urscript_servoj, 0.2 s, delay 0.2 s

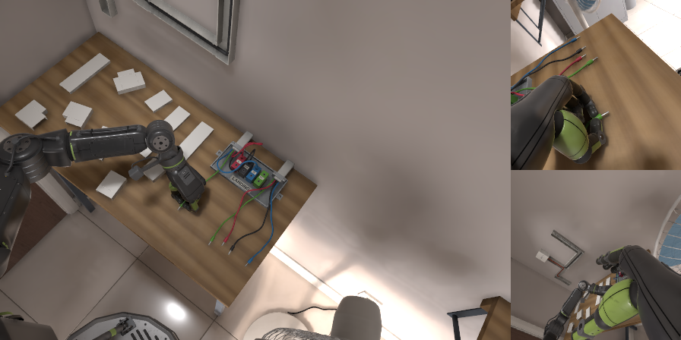R joints -6 69 40 139 -55 41 -109, 307 -168 384, -11 99 -1, 99 11 -1, 96, tips 15 -12 123, 21 106 124, 4 106 125, -13 107 122, -28 104 102. L joints 60 55 -65 82 108 -72 -51, 473 253 1, -19 -5 -98, -30 95 1, 0, tips 18 -39 106, 19 -55 108, 7 -44 63, -10 -43 57, -22 -41 51. Torso joints 400. Base. Camera 321 -88 1043, 33 27 -90, 80 -59 11
servoj([-0.1111, 1.1964, 0.6949, 2.4281, -0.9636, 0.7170, -1.9010]) # right
rq_move(0) # right
set_thumb([0.015, -0.012, 0.123]) # right
set_index([0.021, 0.106, 0.124]) # right
set_middle([0.004, 0.106, 0.125]) # right
set_ring([-0.013, 0.107, 0.122]) # right
set_little([-0.028, 0.104, 0.102]) # right
servoj([1.0482, 0.9568, -1.1278, 1.4382, 1.8929, -1.2581, -0.8910]) # left
rq_move(255) # left
set_thumb([0.018, -0.039, 0.106]) # left
set_index([0.019, -0.055, 0.108]) # left
set_middle([0.007, -0.044, 0.063]) # left
set_ring([-0.010, -0.043, 0.057]) # left
set_little([-0.022, -0.041, 0.051]) # left
set_torso([0.400])
set_base([0.000, 0.000, 0.0000])

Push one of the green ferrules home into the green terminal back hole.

servoj([1.0876, 0.9932, -1.1070, 1.5799, 1.7307, -1.1125, -0.7916]) # left
set_thumb([0.020, -0.054, 0.097]) # left
set_index([0.022, -0.040, 0.099]) # left
set_middle([0.007, -0.046, 0.061]) # left
set_ring([-0.011, -0.043, 0.055]) # left
set_little([-0.022, -0.042, 0.050]) # left
